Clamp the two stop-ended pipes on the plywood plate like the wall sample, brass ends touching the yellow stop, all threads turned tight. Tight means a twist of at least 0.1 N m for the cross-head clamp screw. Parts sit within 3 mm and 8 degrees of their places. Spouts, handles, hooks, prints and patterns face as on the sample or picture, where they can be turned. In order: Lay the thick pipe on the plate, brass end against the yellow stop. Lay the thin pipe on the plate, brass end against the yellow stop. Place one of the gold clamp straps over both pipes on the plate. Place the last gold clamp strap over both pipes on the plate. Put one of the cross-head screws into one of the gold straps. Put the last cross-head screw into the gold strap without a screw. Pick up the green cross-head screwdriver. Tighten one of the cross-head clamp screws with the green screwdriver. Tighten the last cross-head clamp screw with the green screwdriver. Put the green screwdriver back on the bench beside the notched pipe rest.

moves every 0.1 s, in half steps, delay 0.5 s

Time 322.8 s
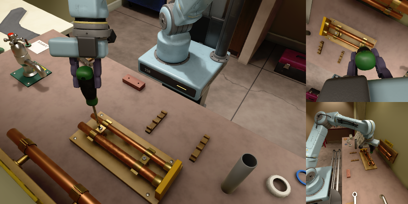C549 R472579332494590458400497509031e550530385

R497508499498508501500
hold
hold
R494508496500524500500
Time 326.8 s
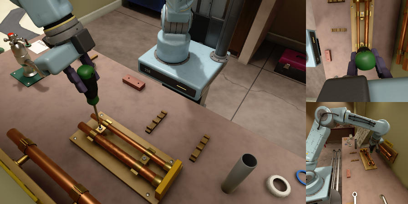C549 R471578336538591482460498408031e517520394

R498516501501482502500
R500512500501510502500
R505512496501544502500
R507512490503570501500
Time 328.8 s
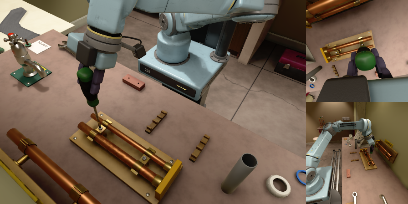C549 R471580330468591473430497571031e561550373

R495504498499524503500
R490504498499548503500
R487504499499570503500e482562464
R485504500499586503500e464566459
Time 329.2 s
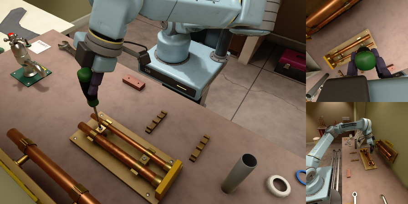C549 R470580329464591479442496581031e561555370

R484504503501594502500e451556463
R485504505502592504500e446538472
R487504506502580504500e455508487
R490504507502562504500
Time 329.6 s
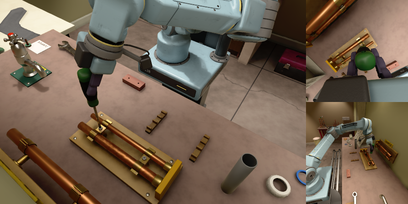C549 R470580329461591485457497590031e560559368

R494504505501536502500
hold
hold
R499502503502498504500
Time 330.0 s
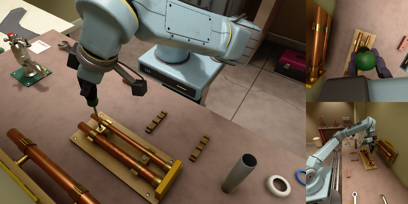C549 R467579329460591512521497598031e550568361

R498498501501492502500
R498490501
R500480500501494502500
R509476496501480502500
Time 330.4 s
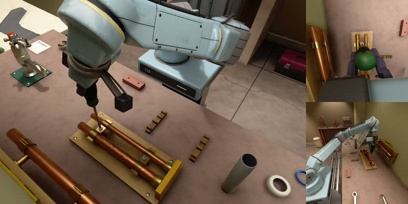C549 R466579330464591522547497588031e545567360

R519476489501464502500
R526482484500448500500
R530490480500434500500
R531492482498430501500
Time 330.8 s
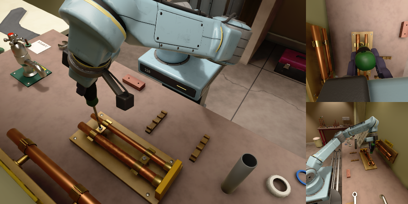C549 R466579330463591521544497590031e546567361

R534494483500428500500e550468533
R535494485500428500500e540462535
R533496485500428500500e533454540
R532496488500430500500
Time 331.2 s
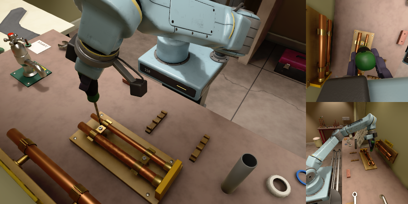C549 R469574328459590512519496598031e551562364

R532498488500430500500
R532498488500428500500
R531498491500428500500
R529498491500428500500e479440542
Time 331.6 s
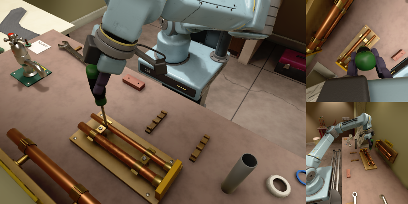C549 R476573324459590488465496594031e562555371

R529498491500430500500
R527500492500428500500
R526500495500428500500
R524500494500430500500
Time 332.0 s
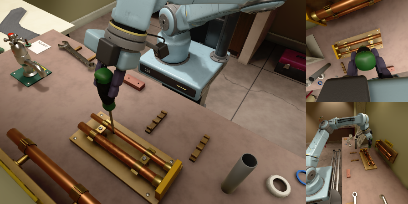C549 R483573321471591469421496562031e565542381

R523500492500428500500
R521502493500428500500
R520502496500430500500
R519504494499430498500
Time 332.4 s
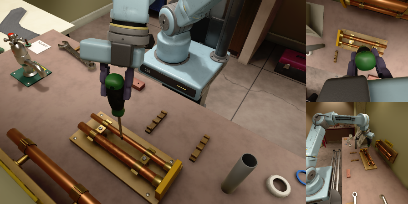C549 R489573319492591459401497511031e558529390

R516504493499428498500
R516504491500428500500e456518474
R516506491500432500500e466526467
R514510492500442500500e470522472
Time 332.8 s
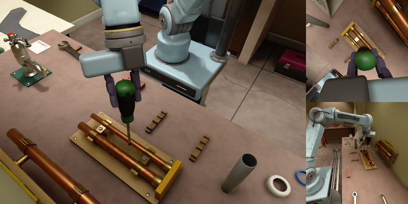C549 R495573317515591462409497458031e545521394

R506508495499458498500e479518477
R503504497499476498500e491514484
hold
hold
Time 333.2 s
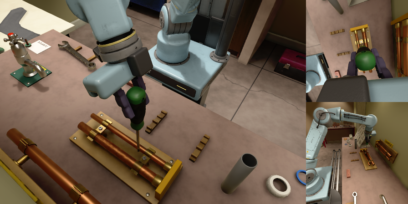C549 R498574316533591476445498417031e534522391

hold
R499508503500488500500
R499514503498474501500
R496518502498470501500
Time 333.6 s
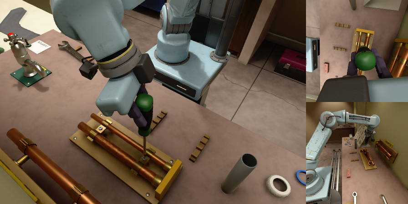C549 R500576314540591488475498403031e529527385

R496516502500478500500
R502512499500512500500
R506512495502550499500
R511512491503580501500
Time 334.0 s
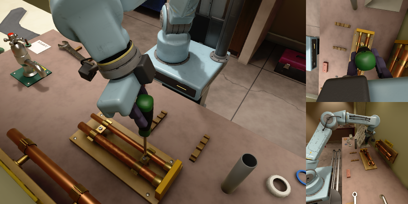C549 R501577314541591490479498402031e528527385

R512512488503598501500
R511512486503604501500
R508512483504606500500
R503512483504604500500
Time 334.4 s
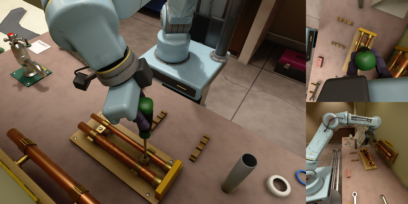C549 R500578315542590492489497401031e527528384

R502512484502602499500
R500512485502598499500
R497512484502596499500
R493512485502598499500e558602452
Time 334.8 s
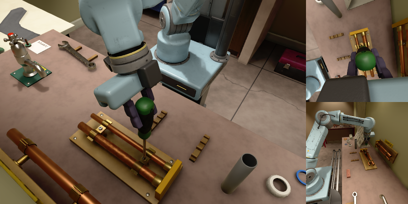C549 R502578313527590467429496430031e544526388

R492512486502598499500
R490510487500600500500
R486510489500602500500
R483510492500604500500e470576448
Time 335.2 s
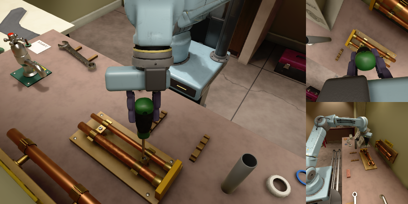C549 R502578310497590457400496498031e565537385

R482510495499604503500
R482510499499604503500
R483510501499588503500
R487510501498568501500
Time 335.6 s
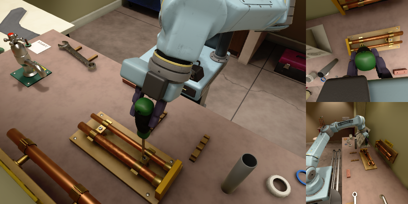C549 R501578308470591471425496566031e573557375

R492510501498540501500
R496510500499516503500
hold
hold
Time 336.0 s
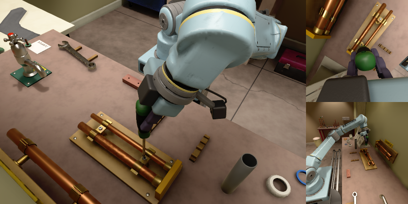C549 R498578307457590501493496600031e563568365

R498500496500486500500
R500492496500468500500
R507490497498440501500
R514492498498416501500
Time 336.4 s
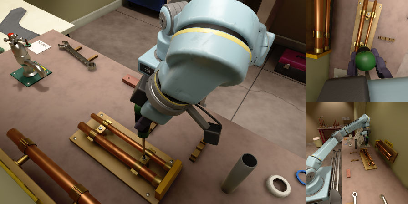C549 R496578307459590514525496597031e555568363

R517494499498400501500
R516496502498394501500
R516496506498396501500
R515496509500398500500
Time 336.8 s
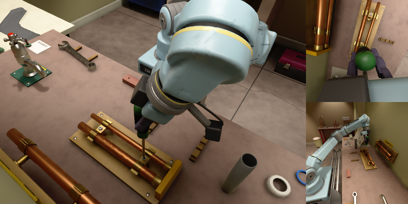C549 R496577307458590510514496599031e557567363

R511498510500402500500
R512498512500402500500e464412547
R508498514500404500500
R504500514500404500500
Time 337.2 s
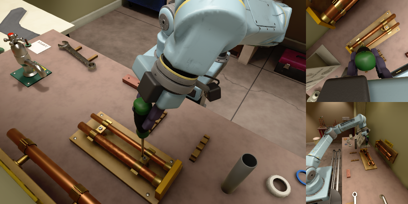C549 R499577307463591480445496584031e571560372

R502500514500404500500
R500500515500402500500
R496498515498400501500
R491500515499398498500
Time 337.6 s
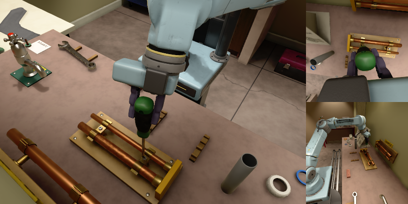C549 R502577309487591460403496523031e568540384

R490502513499398498500
R489502509499410498500e434522470
R492502506500428500500e456526469
R496504502500460500500
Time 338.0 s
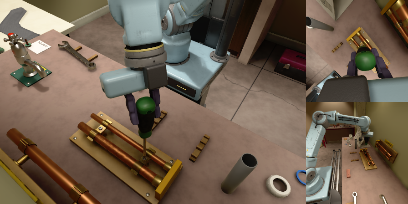C549 R503577312518591463413497451031e550526390

R496500502500486500500
hold
hold
R498510501500488500500
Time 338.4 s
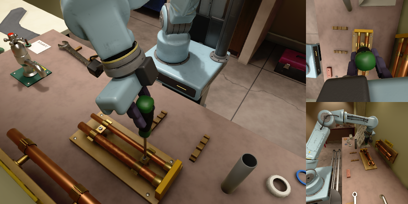C549 R501577315539591485469498405031e531526387

R496518502500484500500
R501514497500512500500
R506514495501548502500
R511514491503578503500
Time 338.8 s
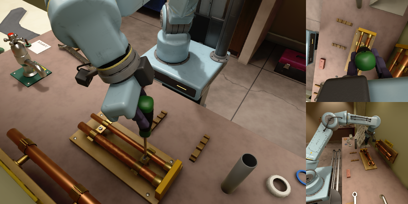C549 R500578315541591493487498401031e527528384

R512514488503598501500
R511514484503606501500
R508514483503608503500
R505514482504606500500
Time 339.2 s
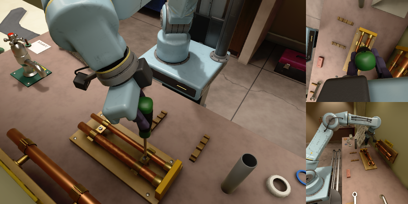C549 R500578315542591493489498401031e527528384

R501514482503604501500
R499512483503600501500e591586464
R496512482503598501500e575598458
R493512484503598501500e556602453
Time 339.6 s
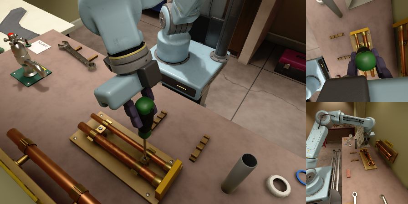C549 R502578313528591468429497430031e544526388

R490512487502598499500e533598452
R488512488500598500500e511594451
R484508489499600503500e491584451
R483508492499604503500e472574451
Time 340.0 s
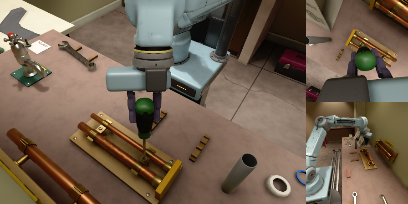C549 R502578310497591458400497500031e566539384

R481508496501604502500e452556456
R482508499501602502500
R483508501502586504500
R486506504499564503500
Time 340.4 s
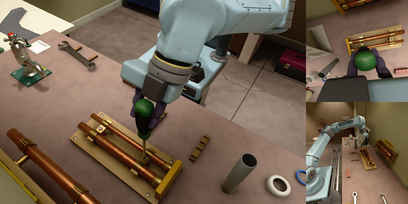C549 R501579307471591471426497567031e573558374

R491506504499538503500
hold
hold
R499496498501486502500
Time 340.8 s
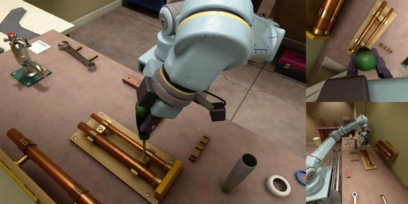C549 R498579307458591501495497600031e563569365

R503488497501468502500
R508486499499440503500
R514492498500414500500
R517496499500400500500
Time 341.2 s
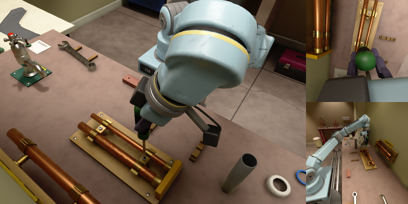C549 R496579307460591513525497597031e555569362

R516496502498394501500
R516496506498396501500
R515498509500400500500
R511498510500402500500
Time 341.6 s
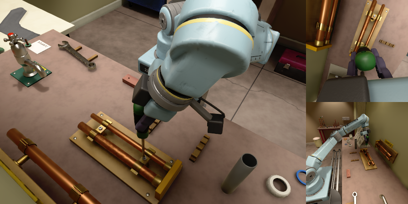C549 R497577307457590503500497600031e561568365

R510498513500404500500
R507498515500404500500e444416542
R504500514500406500500
R502500514500404500500
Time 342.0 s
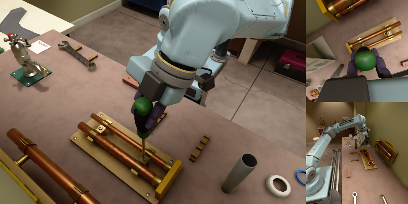C549 R500577307468591472429496570031e572556375

R500498515500404500500
R496500515500402500500
R493502514500398500500
R490500513499398498500
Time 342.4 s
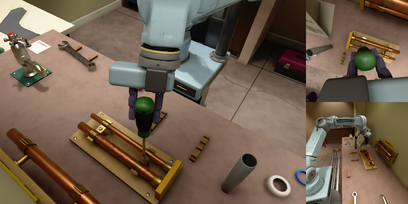C549 R502577309495591459400497504031e565536385

R489500509499410498500e428514475
R489504505499430498500e455524472
R495504502500458500500e476518480
R498502501500486500500
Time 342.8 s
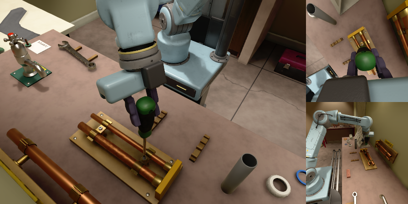C549 R503578312525591468424498435031e544525389

hold
hold
R500500500499500498500
R500502500499498498500
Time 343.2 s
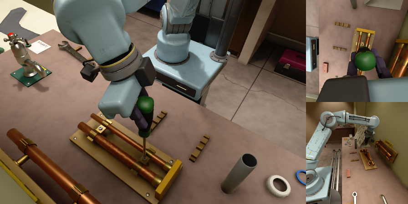C549 R501578315540591490481498402031e529527385

R498508501499488498500
R498514501500484500500
R500512500500512500500
R506512495500548500500
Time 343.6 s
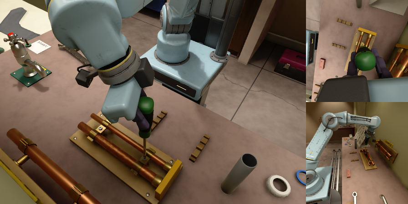C549 R500578315541591493487498401031e528528384

R511512491503578501500
R512512488503596501500
R511512486503606501500
R508512483504606500500
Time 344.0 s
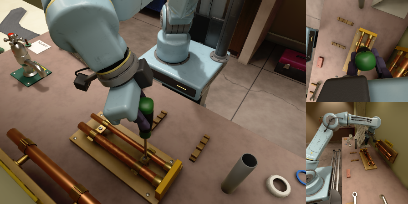C549 R500579315542590495494498400031e526529383

R505512482504604500500
R503512483504600500500
R500512485503596501500e590584466
R495512485502596499500e575598458
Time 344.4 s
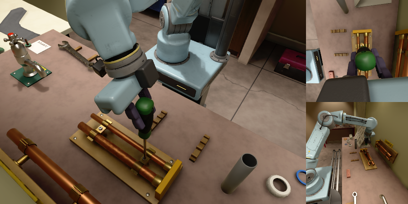C549 R502579314534590473445497417031e539526387

R493512485502596499500e556602453
R492512486502596499500e533600452
R490512487500600500500e514596452
R486512489500600500500e491586451
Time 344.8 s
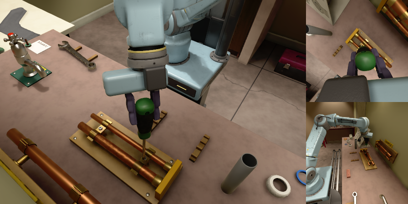C549 R503579311505590457402496480031e562534386

R484510489500602500500e473576453
R481506496501602502500
R482506499499600503500
R484506503500590504500
